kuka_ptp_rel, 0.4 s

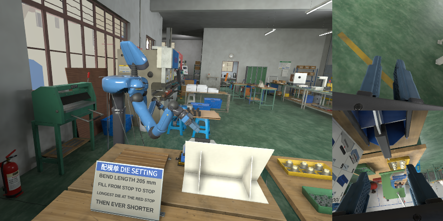R joints 53 46 102 32 -104 -22, 543 -637 1097, 75 -15 -64, 19 98 -1, 59. L joints 65 6 136 29 -101 156, 356 557 934, 67 31 -68, 42 -91 0, 23. Torso joints 551. Base. Camera 300 -1816 1484, 2 97 -22, 100 -2 4

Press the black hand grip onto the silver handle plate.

R: PTP_REL {A1 1.97, A2 -0.17, A3 4.32, A4 2.02, A5 -3.98, A6 1.44}
R: GRIP(80.0)
L: PTP_REL {A1 -0.08, A2 0.02, A3 -0.09, A4 -0.07, A5 0.05, A6 0.00}
